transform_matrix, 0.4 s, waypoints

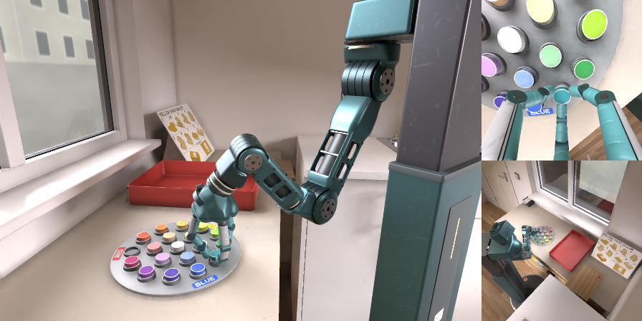R 128 436 852, 0 0 -100, -63 -77 0, 25, tips 0 -21 152, 19 11 152, -17 10 152. Base. Camera -394 735 1239, 79 -55 -27, -58 -82 -1
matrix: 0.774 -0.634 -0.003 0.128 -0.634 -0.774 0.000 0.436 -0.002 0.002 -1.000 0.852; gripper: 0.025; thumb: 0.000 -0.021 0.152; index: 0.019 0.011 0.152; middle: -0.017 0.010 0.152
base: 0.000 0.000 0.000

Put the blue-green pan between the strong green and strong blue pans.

matrix: 0.773 -0.634 -0.003 0.128 -0.634 -0.773 0.001 0.436 -0.003 0.001 -1.000 0.849; gripper: 0.010; thumb: 0.000 -0.013 0.148; index: 0.007 0.007 0.147; middle: -0.008 0.006 0.149
